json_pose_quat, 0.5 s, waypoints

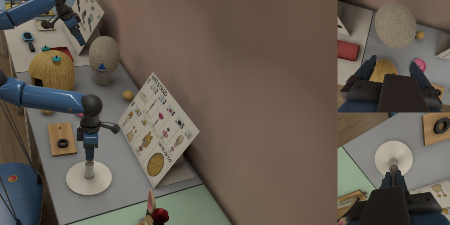R 467 -303 885, -1 0 -100, -2 100 0, 17. L 433 333 1032, 40 14 -91, 32 -95 0, 94. Base. Camera 423 -1249 1826, 25 76 -60, 97 -20 15
{"right": {"position": [0.467, -0.303, 0.885], "rotation": [0.004, 0.010, -1.000, 0.000], "gripper": 0.017}, "left": {"position": [0.433, 0.333, 1.032], "rotation": [0.037, -0.964, -0.156, -0.212], "gripper": 0.094}, "base": [0.000, 0.000, 0.000]}

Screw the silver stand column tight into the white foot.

{"right": {"position": [0.465, -0.303, 0.885], "rotation": [0.001, -0.015, -1.000, 0.002], "gripper": 0.030}, "left": {"position": [0.432, 0.333, 1.032], "rotation": [0.037, -0.964, -0.156, -0.213]}}
